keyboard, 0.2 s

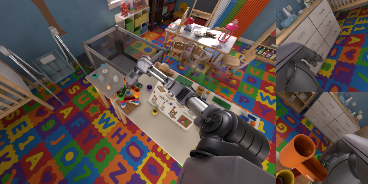R -50 649 462, -13 98 13, -73 -1 -68, 26, tips 15 25 124, 22 66 125, 5 65 126, -12 43 55, -28 40 51. L -321 762 -289, -7 100 5, 98 6 17, 96, tips 15 12 123, 26 -105 124, 5 -106 125, -16 -106 122, -40 -102 103. Base. Head -56 58. Camera 924, 0 84 54, 100 0 0

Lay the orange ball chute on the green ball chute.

R> a5 f9 w23 x14
